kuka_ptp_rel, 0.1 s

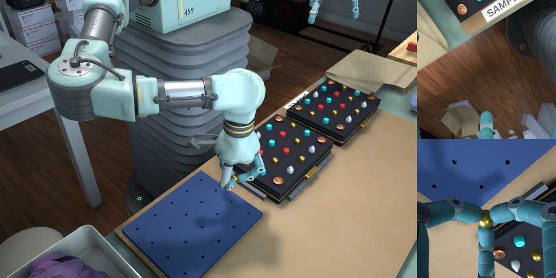R joints 77 50 -87 106 -133 104 97, 476 -262 97, 0 0 -100, -28 96 0, 11, tips 0 -13 132, 11 6 132, -12 7 132. L joints 105 65 -80 131 -116 130 -68, 343 295 304, 0 0 -100, 0 -100 0, 142, tips 0 82 147, 71 -41 147, -71 -41 147. Torso joints 332. Base. Camera 796 -679 661, -53 55 -64, 72 70 1

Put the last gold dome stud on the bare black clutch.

R: PTP_REL {A1 -0.37, A2 -1.58, A3 0.34, A4 0.88, A5 -0.74, A6 0.99, A7 3.72}
R: GRIP(0.0)
